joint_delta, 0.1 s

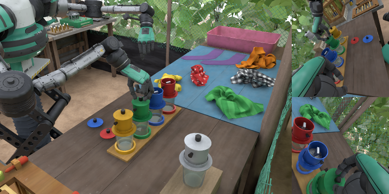R joints 61 44 -64 110 36 -81 59, 525 -131 186, 0 -3 -100, 100 -1 0, 22, tips 15 28 124, 24 65 125, 6 65 125, -10 40 65, -21 39 59. L joints 73 52 -67 85 110 -77 -63, 507 196 221, 0 0 -100, 0 100 0, 5, tips 15 -32 124, 15 -61 125, 6 -44 74, -10 -40 66, -21 -39 60. Torso joints 296. Base. Camera 610 -924 649, -7 86 -51, 100 7 -1

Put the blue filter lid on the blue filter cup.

R503500502501503496499501t500500500i500499500m500500500r500500501l500500501 L500500500500500500500501t500500500i500499500m500500500r500500500l500500500 B500500500
